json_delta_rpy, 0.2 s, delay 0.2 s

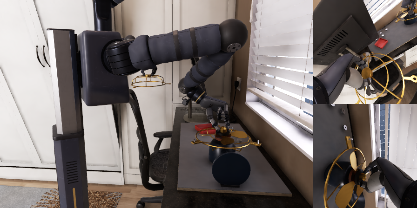R 465 -284 157, -11 -63 -77, 98 -17 0, 12, tips 17 29 124, 15 66 125, 7 45 63, -10 43 56, -22 42 51. L 404 323 325, 0 0 -100, -87 49 1, 33, tips 15 -24 124, 23 -71 126, 7 -72 125, -10 -43 56, -22 -42 51. Base. Camera -118 -932 454, 41 88 -23, 91 -42 -2

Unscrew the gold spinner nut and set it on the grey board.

{"right": {"grip": 0.23, "thumb": {"thumb_x": -1.6, "thumb_y": -7.9, "thumb_z": 0.9}, "middle": {"middle_x": 0.0, "middle_y": -1.1, "middle_z": 5.5}, "ring": {"ring_x": 0.1, "ring_y": -1.2, "ring_z": 3.8}, "little": {"little_x": -0.5, "little_y": -0.7, "little_z": 3.1}}, "left": {"grip": 0.18}}
